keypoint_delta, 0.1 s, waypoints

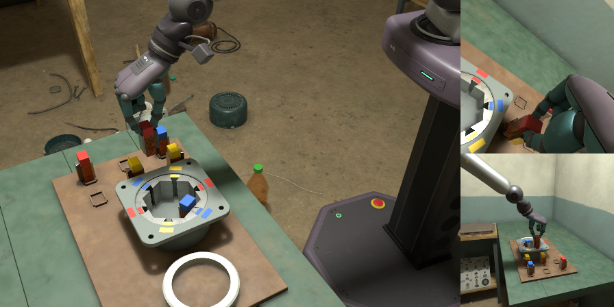R -160 562 722, -1 100 0, -88 -1 -48, 7, tips 15 30 124, 16 59 126, 7 45 64, -10 41 57, -22 42 51. Camera 736, 0 66 75, 100 0 0

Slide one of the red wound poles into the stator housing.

R543501456495499496508499503t502517495i503483494m500500500r500502499l500500500
